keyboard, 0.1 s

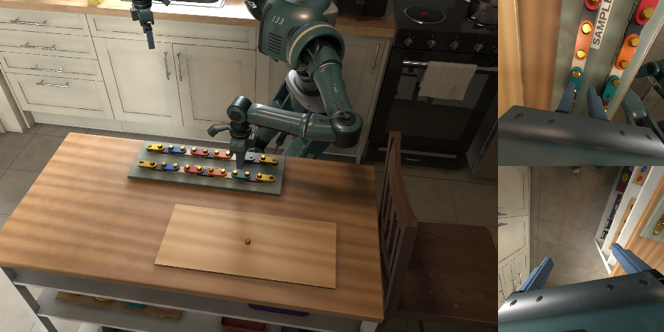R -366 774 1442, 0 100 0, 32 0 -95, 110. L -27 964 988, 0 100 0, 16 0 99, 24. Base. Camera 1043, 0 71 71, 100 0 0

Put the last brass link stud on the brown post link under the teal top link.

L> d2 s22
